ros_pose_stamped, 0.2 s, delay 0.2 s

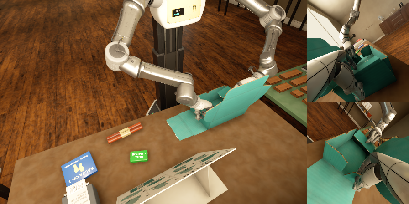R 585 -121 857, 16 1 -99, -6 100 0, 0, tips 18 43 122, 20 57 123, 7 47 78, -11 44 69. L 538 117 865, 5 -43 -90, -8 90 -43, 28, tips 15 -20 122, 17 -81 123, 6 -46 80, -11 -43 71. Base. Camera 1080 -537 1595, -68 21 -70, 37 93 -8
right_pose: {position: {x: 0.5848, y: -0.1211, z: 0.8566}, orientation: {x: -0.029, y: 0.996, z: 0.004, w: 0.082}}
right_gripper: {position: 0.0000}
right_thumb: {thumb_x: 0.0185, thumb_y: 0.0432, thumb_z: 0.1217}
right_index: {index_x: 0.0196, index_y: 0.0569, index_z: 0.1232}
right_middle: {middle_x: 0.0066, middle_y: 0.0470, middle_z: 0.0775}
right_ring: {ring_x: -0.0107, ring_y: 0.0436, ring_z: 0.0693}
left_pose: {position: {x: 0.5379, y: 0.1171, z: 0.8654}, orientation: {x: -0.046, y: 0.974, z: -0.222, w: 0.014}}
left_gripper: {position: 0.0277}
left_thumb: {thumb_x: 0.0147, thumb_y: -0.0199, thumb_z: 0.1219}
left_index: {index_x: 0.0165, index_y: -0.0812, index_z: 0.1232}
left_middle: {middle_x: 0.0064, middle_y: -0.0464, middle_z: 0.0797}
left_ring: {ring_x: -0.0109, ring_y: -0.0433, ring_z: 0.0713}
base: {forward: 0.0000, left: 0.0000, turn_left: 0.000}

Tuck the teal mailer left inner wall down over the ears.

right_pose: {position: {x: 0.5808, y: -0.1175, z: 0.8518}, orientation: {x: -0.029, y: 0.996, z: 0.002, w: 0.086}}
right_gripper: {position: 0.0003}
right_thumb: {thumb_x: 0.0205, thumb_y: 0.0653, thumb_z: 0.1105}
right_index: {index_x: 0.0244, index_y: 0.0353, index_z: 0.1085}
right_middle: {middle_x: 0.0072, middle_y: 0.0467, middle_z: 0.0733}
right_ring: {ring_x: -0.0107, ring_y: 0.0436, ring_z: 0.0653}
left_pose: {position: {x: 0.5375, y: 0.1174, z: 0.8621}, orientation: {x: -0.046, y: 0.974, z: -0.222, w: 0.012}}
left_gripper: {position: 0.0254}
left_thumb: {thumb_x: 0.0144, thumb_y: -0.0201, thumb_z: 0.1218}
left_index: {index_x: 0.0165, index_y: -0.0769, index_z: 0.1223}
left_middle: {middle_x: 0.0064, middle_y: -0.0461, middle_z: 0.0819}
left_ring: {ring_x: -0.0109, ring_y: -0.0433, ring_z: 0.0714}
base: {forward: 0.0001, left: -0.0001, turn_left: 0.000}
